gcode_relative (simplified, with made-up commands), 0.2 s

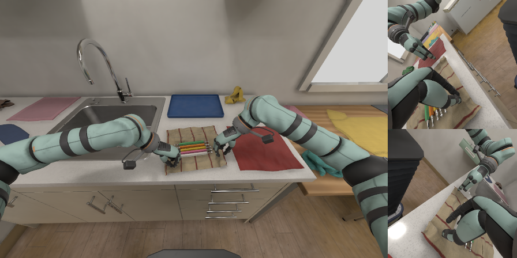R 442 -103 971, -6 0 -100, -11 99 0, 5, tips 11 26 104, 16 52 106, 5 36 62. L 407 77 948, 0 0 -100, -15 99 0, 0, tips 12 -35 105, 14 -46 106, 5 -36 61. Base. Head 0 35. Camera 154 0 1363, 73 0 -68, 0 -100 0

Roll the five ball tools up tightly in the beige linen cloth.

T1 G91 G1 X-4.2 Y-2.1 Z-0.8 A-0.1 B-0.9 C-0.9 S11.2
T1 M100 (thumb) 0.5 -2.5 0.4
T1 M100 (index) -1.0 2.1 0.0
T2 G91 G1 X-3.7 Y-0.2 Z-6.1 A0.1 B-0.1 C0.0 S0.0
T2 M100 (thumb) 1.5 -14.8 -6.9
T2 M100 (index) 2.4 13.5 -7.0
T2 M100 (middle) 0.0 0.3 -1.9
